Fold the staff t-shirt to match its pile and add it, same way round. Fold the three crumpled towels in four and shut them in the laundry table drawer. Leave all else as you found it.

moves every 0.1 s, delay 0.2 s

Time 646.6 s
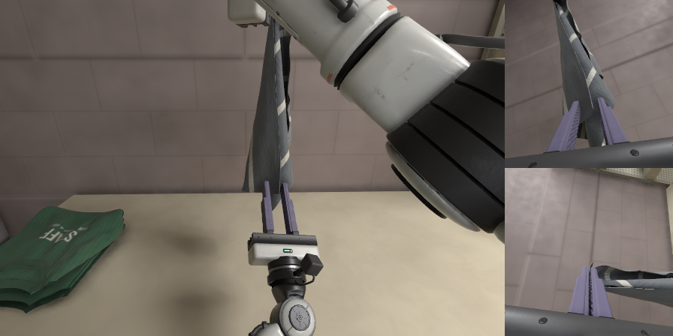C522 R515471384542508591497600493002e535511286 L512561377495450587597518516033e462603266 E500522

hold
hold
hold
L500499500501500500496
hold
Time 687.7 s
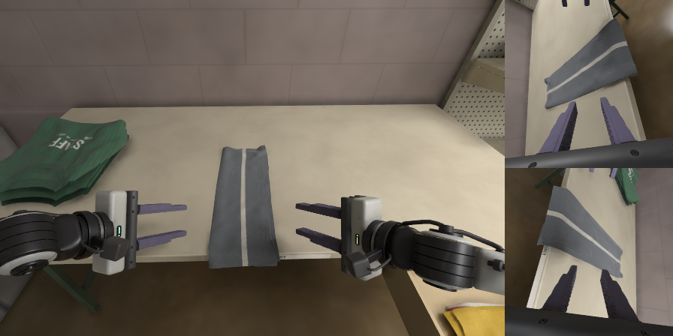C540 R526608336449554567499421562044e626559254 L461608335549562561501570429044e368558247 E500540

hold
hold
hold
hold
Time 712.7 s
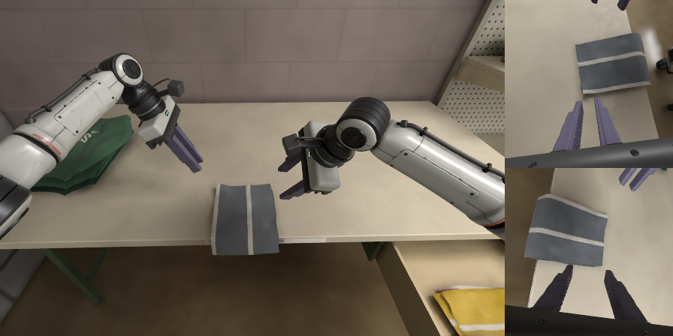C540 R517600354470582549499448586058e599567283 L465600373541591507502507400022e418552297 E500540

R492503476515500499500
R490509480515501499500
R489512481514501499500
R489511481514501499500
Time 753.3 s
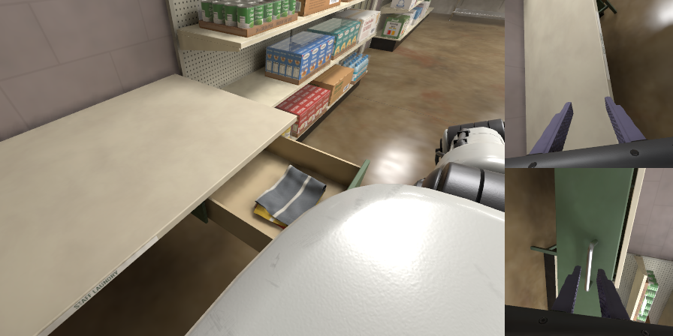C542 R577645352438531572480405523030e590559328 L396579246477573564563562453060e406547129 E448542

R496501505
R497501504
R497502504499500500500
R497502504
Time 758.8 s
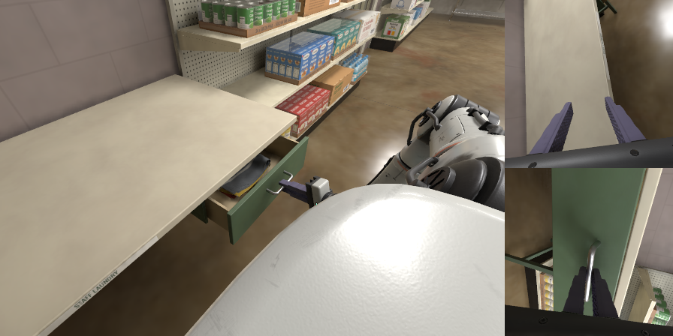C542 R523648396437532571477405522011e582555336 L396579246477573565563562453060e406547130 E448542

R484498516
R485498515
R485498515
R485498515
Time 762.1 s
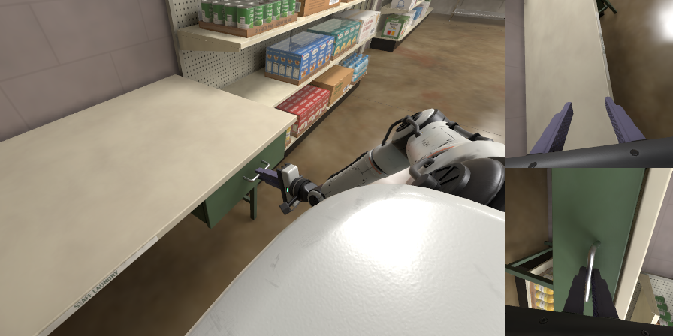C542 R505648409437532571477405522011e575561338 L396579246477573565563562453060e406547130 E448542

R493497510
R494497510
R493497511
R492497511
R492497512
R491497513
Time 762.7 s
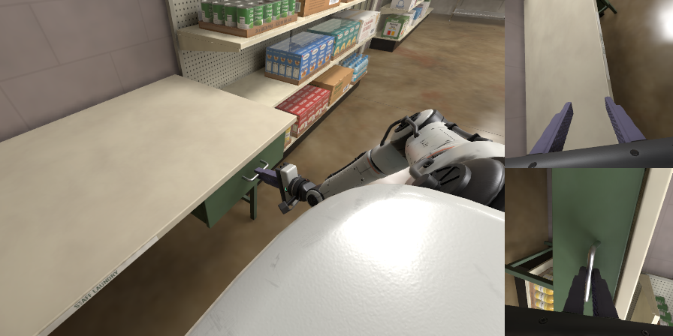C542 R504648410437532571477405522011e575562338 L396579246477573565563562453060e405547130 E448542

R490497513
R489497514
R500502501500500500500
hold
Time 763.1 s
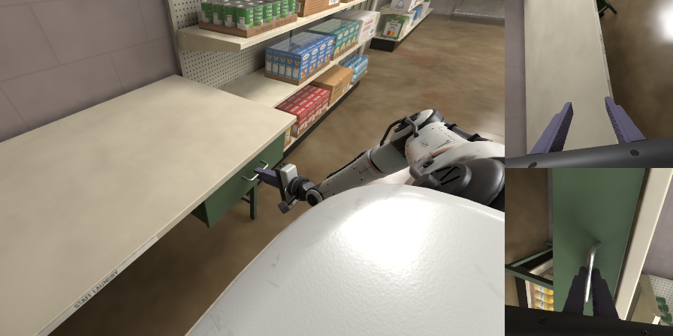C542 R504648410437533571476405522012e575562338 L396579246477573565563562453060e405547130 E448542

hold
hold
L500500501
R500502500
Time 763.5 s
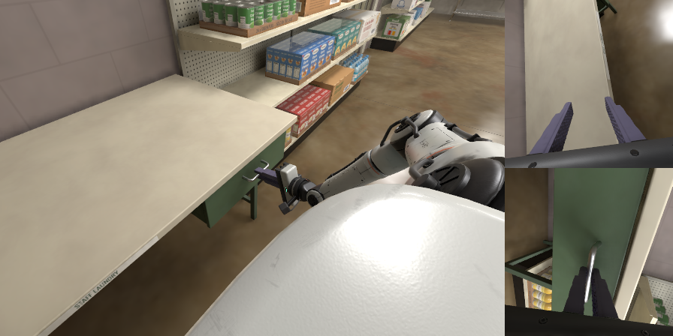C542 R504648410437532571475405520010e575562337 L396579246477573565563562453060e406547129 E448542

R500500500500500500500
hold
hold
hold
R501500500499500500529
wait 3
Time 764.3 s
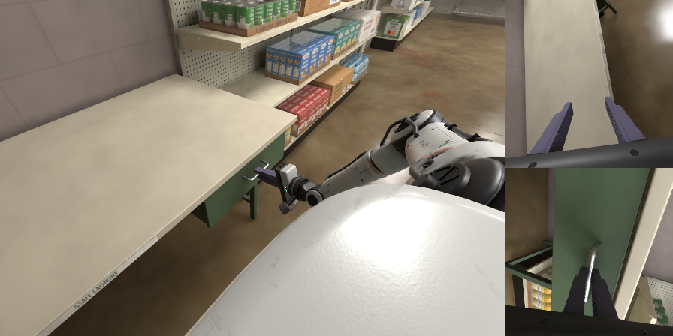C542 R504648410437532571474405520010e575562337 L396579246477573565563562453060e406547129 E448542

hold
hold
hold
hold
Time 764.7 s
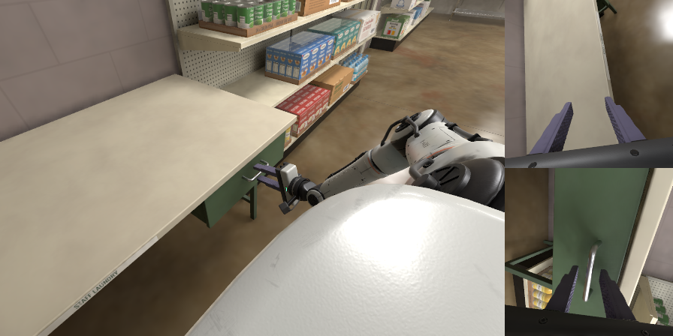C542 R505648410437532571474405520039e575562337 L396579246477573565563562453060e406547129 E448542

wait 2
R505498494498501502500
R510496488
R512495486
R511494487
R511494487
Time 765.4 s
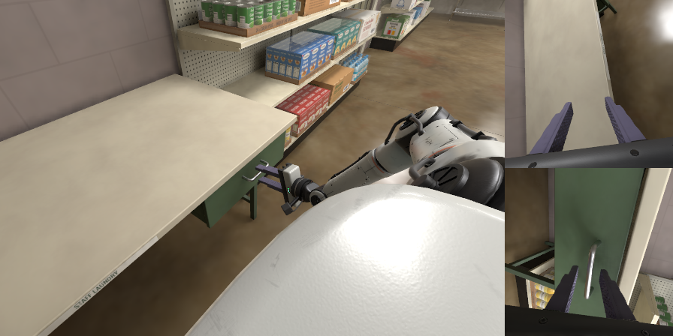C542 R507647406437532571476405522039e578558337 L396579246477573565563562453060e406547129 E448542

R511493486
R511487481498500500500
R510481476497499499500
R510478473497498499500 L500500500
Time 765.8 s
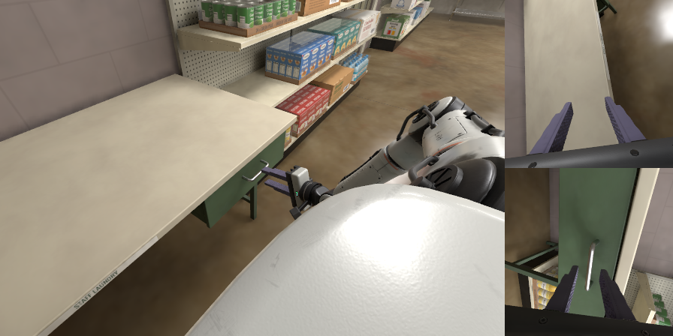C542 R512645401437533571476405522039e581555336 L396579246477573565563562453060e406547129 E448542

R510478472497497499500
R510478473497497499500
R511479473497498499500
R510479473497498499500
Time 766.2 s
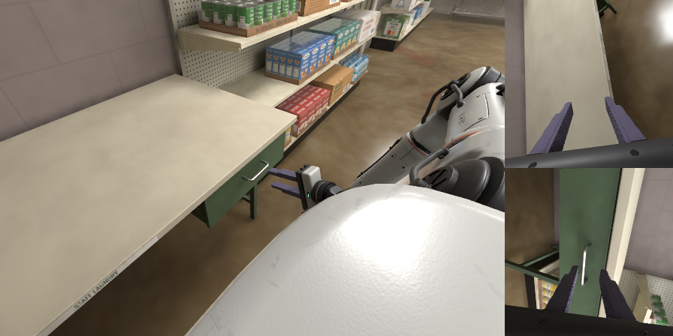C542 R517634388436538567474407527039e588537334 L396579246477573564563562453060e406547129 E448542

R510478473497497499500
R510478473497497499500
R510480475497498499500
R506488485
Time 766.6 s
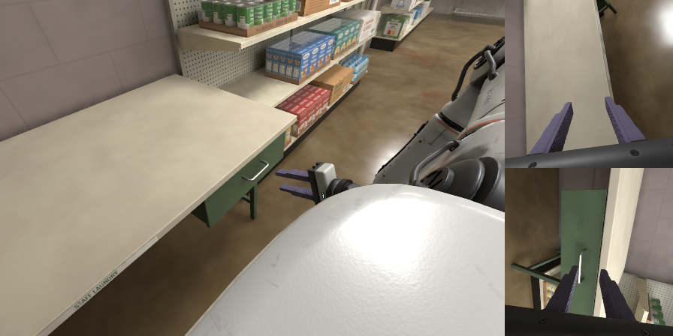C542 R522625376435542563471409530039e590523330 L396579246477573564563562453060e406547129 E448542

R501496495499499500500
hold
hold
E502500
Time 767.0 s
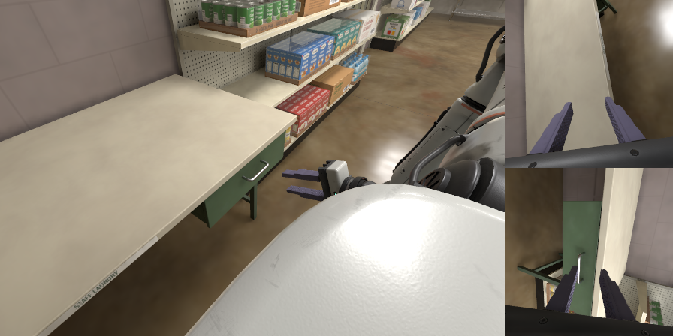C542 R524620370434544561469410532039e590518329 L396579246477573565563562453060e406547129 E448542

E514499
E538498
E569497
E599495
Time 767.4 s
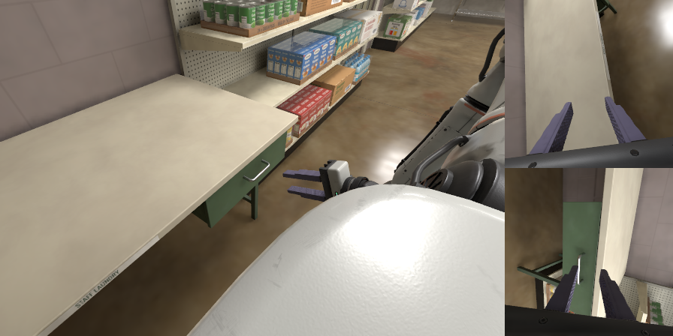C542 R528620369436544563471410533039e594518326 L397579249479573565561562451060e402547132 E450542

E625494
E644493
E654493
E655493
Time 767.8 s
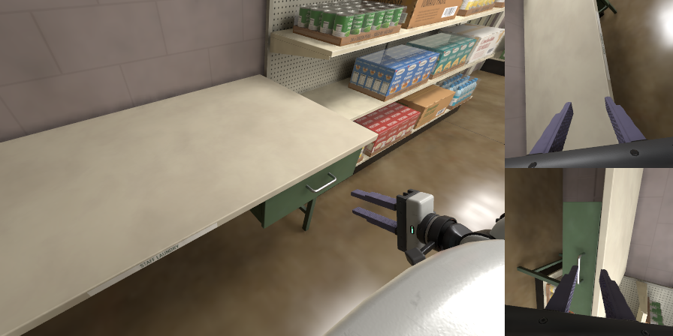C541 R585621343469544584487410543039e626519276 L415580290508573568535562430060e371548182 E475541

E647493
E630494
E605495
E574496
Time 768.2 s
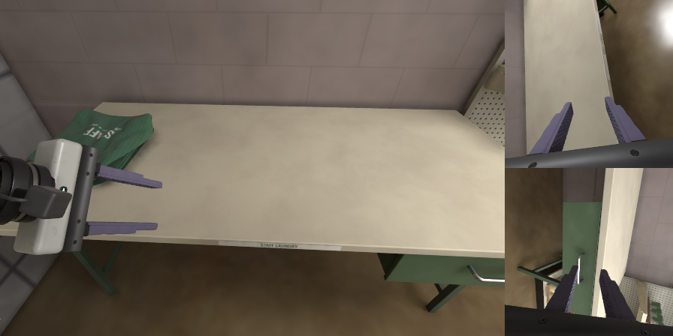C539 R635621275521544587513410542039e631520197 L464580326545573552490562422060e367548261 E509539

hold
hold
hold
hold
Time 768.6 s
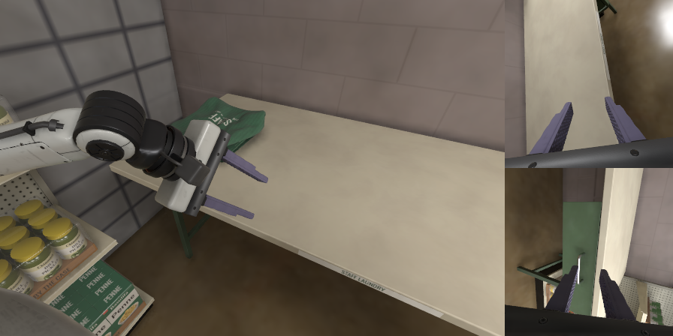C538 R643622220553544572529410534039e609520148 L504581332561573531461562432060e389549309 E531538

hold
hold
hold
hold
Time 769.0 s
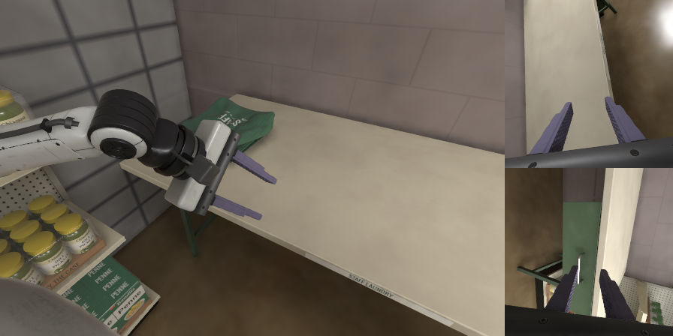C538 R642622218554544572529410534039e608520147 L505581332562573530460562432060e390549310 E532538

hold
hold
hold
hold
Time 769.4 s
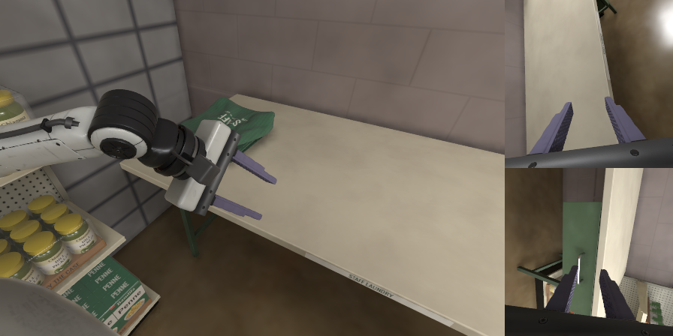C538 R642622218554544572529410534039e608520147 L505581332562573530460562432060e390549310 E532538

hold
hold
hold
hold
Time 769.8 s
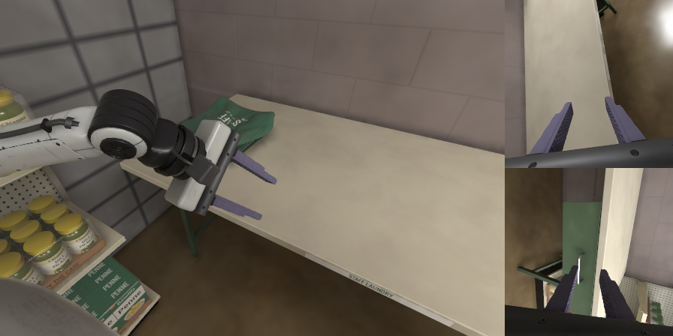C538 R642622218554544572529410534039e608520147 L505581332562573530460562432060e390549310 E532538

done
